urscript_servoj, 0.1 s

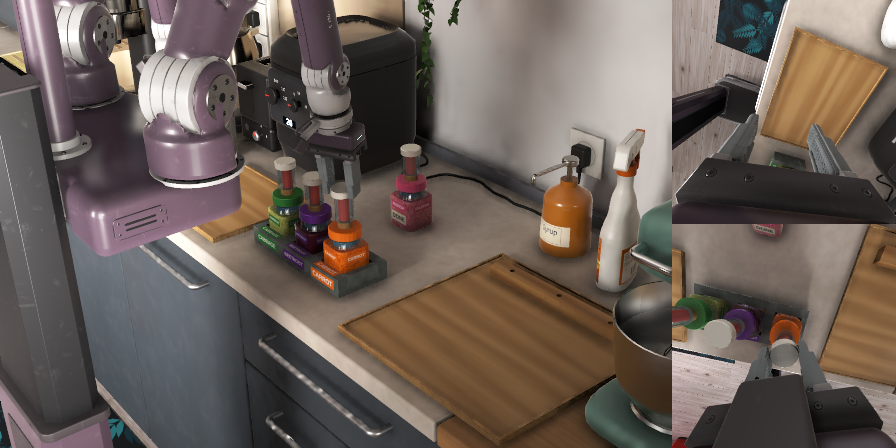R joints -23 35 25 107 2 5 -3, 405 -39 187, 13 6 -99, 40 -92 0, 39. L joints 36 29 34 104 0 13 -117, 323 380 179, -1 -1 -100, 99 16 -1, 69. Torso joints 961. Base. Camera -495 -1311 914, 51 73 -46, 81 -59 -5
servoj([-0.4060, 0.6072, 0.4409, 1.8614, 0.0416, 0.0837, -0.0479]) # right
rq_move(149) # right
servoj([0.6290, 0.5146, 0.6002, 1.8174, -0.0031, 0.2214, -2.0351]) # left
rq_move(68) # left
set_torso([0.961])
set_base([0.000, 0.000, 0.0000])

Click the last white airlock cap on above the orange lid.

servoj([-0.4054, 0.6198, 0.4321, 1.8450, 0.0328, 0.1033, -0.0397]) # right
rq_move(165) # right
set_base([0.000, 0.000, 0.0001])
